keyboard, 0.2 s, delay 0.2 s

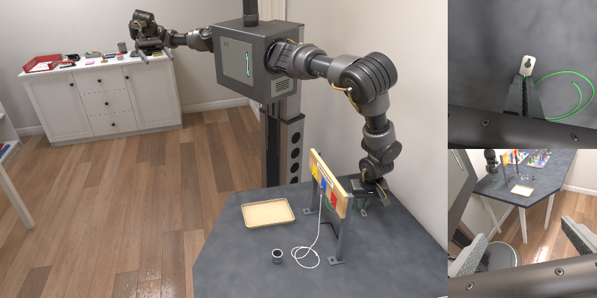R -314 375 1351, 52 48 -71, -76 -13 -64, 110. L 414 792 815, 2 98 21, -100 0 7, 4. Camera 1606, -5 54 84, 100 9 0

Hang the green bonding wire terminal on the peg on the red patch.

L> r10 s1
